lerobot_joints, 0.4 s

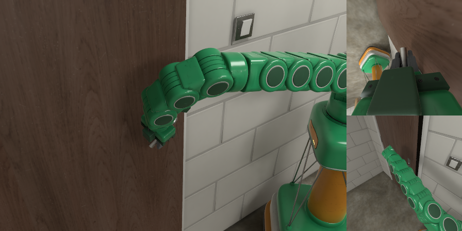R joints -64 24 15 1 -35 35 -27, 722 396 951, 14 -43 -89, 79 -50 36, 20. Camera 530 1158 1576, 15 -81 -56, -98 -18 0
{"j1.pos": -63.6, "j2.pos": 24.3, "j3.pos": 14.7, "j4.pos": 1.4, "j5.pos": -35.3, "j6.pos": 35.2, "j7.pos": -26.6, "grip.pos": 22}

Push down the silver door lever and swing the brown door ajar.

{"j1.pos": -75.6, "j2.pos": 22.6, "j3.pos": 19.1, "j4.pos": 2.6, "j5.pos": -38.4, "j6.pos": 31.5, "j7.pos": -10.8, "grip.pos": 0}
